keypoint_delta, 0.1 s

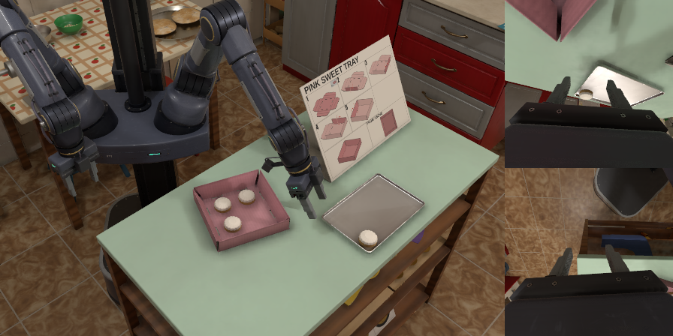R -439 953 928, 1 100 0, 65 -1 76, 60. L 176 987 890, 40 90 -18, 42 -1 91, 66. Base. Camera 1064, 0 69 72, 100 -1 0

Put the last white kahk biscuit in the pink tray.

R500500500501500500501500500 L559500474494502502494502502 B500500500
